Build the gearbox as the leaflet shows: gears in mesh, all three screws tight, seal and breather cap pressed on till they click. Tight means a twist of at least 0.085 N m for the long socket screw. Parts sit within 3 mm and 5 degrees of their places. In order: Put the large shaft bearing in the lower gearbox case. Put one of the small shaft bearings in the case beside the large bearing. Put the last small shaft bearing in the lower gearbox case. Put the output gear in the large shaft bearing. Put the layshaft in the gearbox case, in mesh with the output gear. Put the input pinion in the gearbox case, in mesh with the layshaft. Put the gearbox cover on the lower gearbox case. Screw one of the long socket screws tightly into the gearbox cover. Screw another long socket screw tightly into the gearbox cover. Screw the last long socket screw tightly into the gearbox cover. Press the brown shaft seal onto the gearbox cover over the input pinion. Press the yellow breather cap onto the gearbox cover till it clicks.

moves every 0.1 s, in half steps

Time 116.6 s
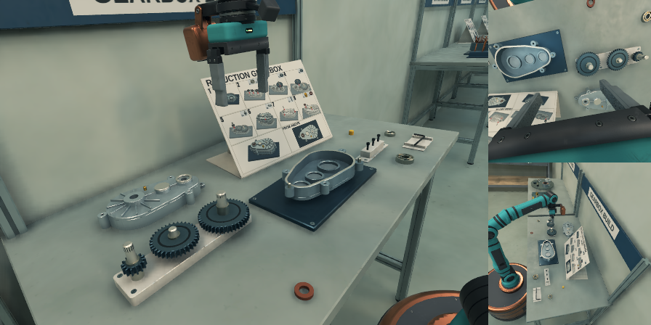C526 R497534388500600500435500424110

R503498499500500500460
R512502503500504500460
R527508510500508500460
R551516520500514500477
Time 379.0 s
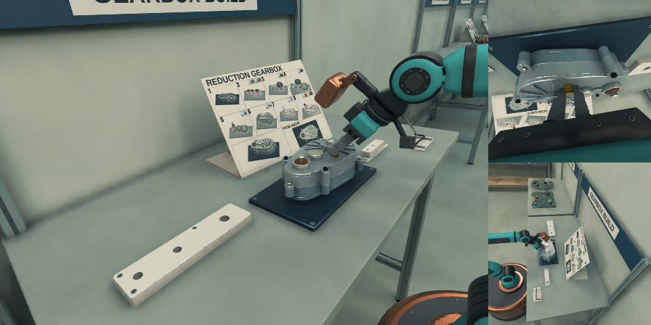C526 R546575408447576538441500419016

hold
R499508502
R499502502
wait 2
R500500500
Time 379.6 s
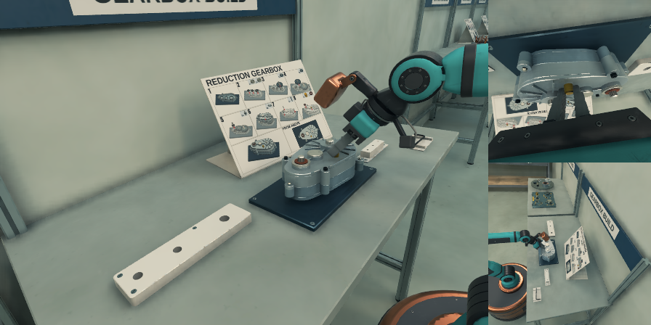C526 R546575408448576538441500419016

hold
hold
R500500500500500500515
hold
hold
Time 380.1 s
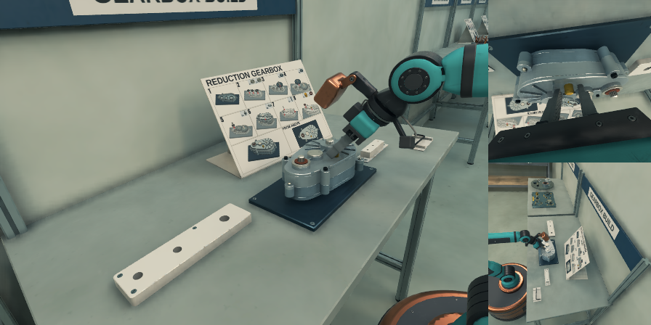C526 R546575408448576538441500419031

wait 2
R504486498
R508470495
R513442491
R517420487
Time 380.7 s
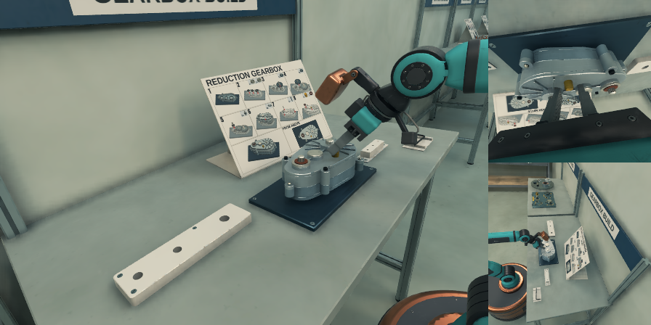C526 R547572408448576538441500419031

R521406485
R522400483
R522406483
R518416486
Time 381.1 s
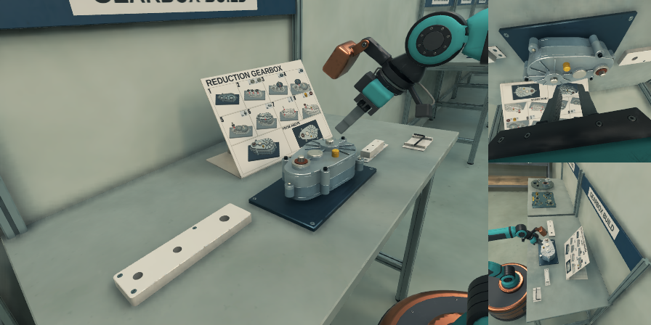C526 R550557405448576538441500419031

R515434488
R513448491
R509466494
R505474496
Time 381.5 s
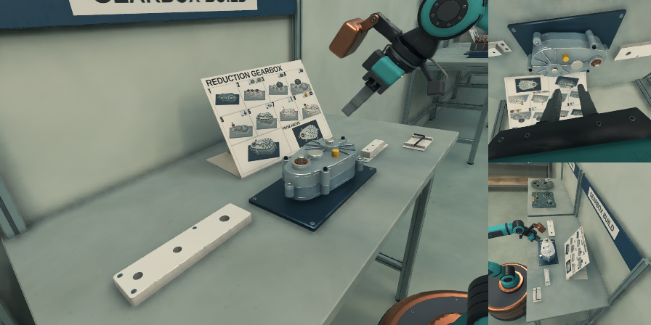C526 R553548403448576538441500419031

hold
hold
hold
R500498500
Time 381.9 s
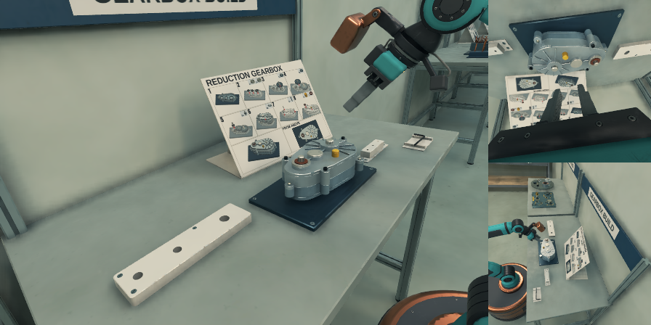C526 R553546403448576538441500419031

hold
hold
hold
hold
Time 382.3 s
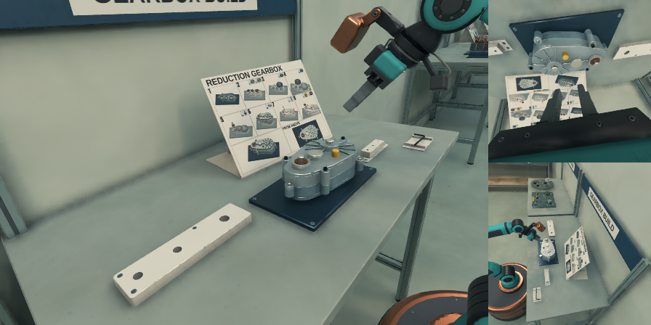C526 R553546403448576538441500419031

hold
hold
hold
hold
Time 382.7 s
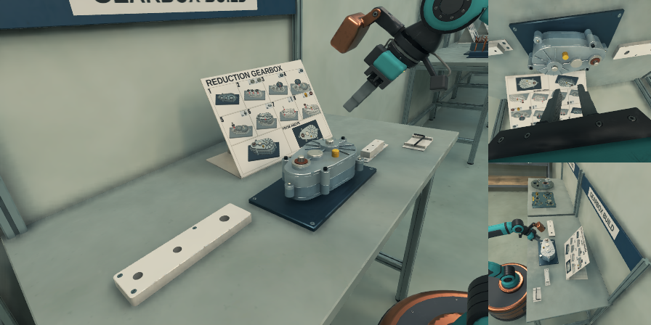C526 R553546403448576538441500419031

done
